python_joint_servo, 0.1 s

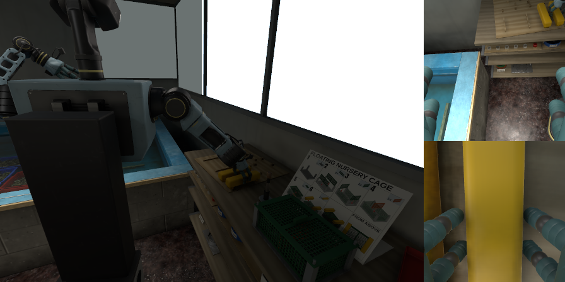R joints 4 46 -3 68 -146 68 -33, 416 -577 51, 11 -25 -96, -92 -40 0, 55, tips 18 -36 131, 19 35 131, -19 35 131, -19 -34 131. L joints 64 65 -21 95 -67 91 -131, 493 275 589, 37 -71 -60, -93 -33 -17, 112, tips 19 66 131, 19 -66 131, -19 -66 131, -19 66 131. Torso joints 891. Base. Camera -558 -292 641, 94 -9 -34, -9 -100 2
right.servo_j([0.074, 0.799, -0.046, 1.189, -2.546, 1.187, -0.584])
right.gripper.move(0.055)
right.move_thumb(0.018, -0.036, 0.131)
right.move_index(0.019, 0.035, 0.131)
right.move_middle(-0.019, 0.035, 0.131)
right.move_ring(-0.019, -0.034, 0.131)
left.servo_j([1.125, 1.127, -0.371, 1.664, -1.170, 1.588, -2.284])
left.gripper.move(0.112)
left.move_thumb(0.019, 0.066, 0.131)
left.move_index(0.019, -0.066, 0.131)
left.move_middle(-0.019, -0.066, 0.131)
left.move_ring(-0.019, 0.066, 0.131)
torso.move(0.891)
base.move(0.000, 0.000, 0.000)

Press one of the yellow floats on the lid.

right.servo_j([0.076, 0.798, -0.047, 1.186, -2.547, 1.186, -0.584])
right.gripper.move(0.035)
right.move_thumb(0.018, -0.031, 0.131)
right.move_index(0.019, 0.030, 0.131)
right.move_middle(-0.019, 0.030, 0.131)
right.move_ring(-0.019, -0.029, 0.131)
